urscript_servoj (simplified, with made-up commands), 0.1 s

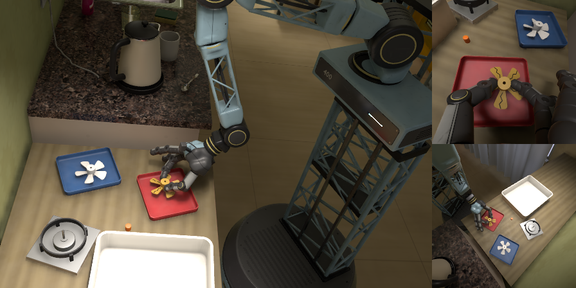R joints 28 75 7 126 -7 -64 74, 593 -162 845, 68 -13 -72, -16 -99 3, 24, tips 0 -25 176, 30 110 168, 0 23 178, -30 110 168. Torso joints 762. Camera 1074 685 1974, -44 -58 -69, -87 47 16
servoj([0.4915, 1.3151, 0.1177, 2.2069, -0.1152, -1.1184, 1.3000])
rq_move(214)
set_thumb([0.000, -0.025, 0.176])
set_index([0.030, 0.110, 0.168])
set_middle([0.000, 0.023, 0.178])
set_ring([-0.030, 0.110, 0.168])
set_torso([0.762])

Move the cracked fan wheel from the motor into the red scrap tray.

servoj([0.4919, 1.3382, 0.1164, 2.1906, -0.1172, -1.1253, 1.2980])
rq_move(219)
set_thumb([0.000, -0.024, 0.176])
set_middle([0.000, 0.022, 0.178])
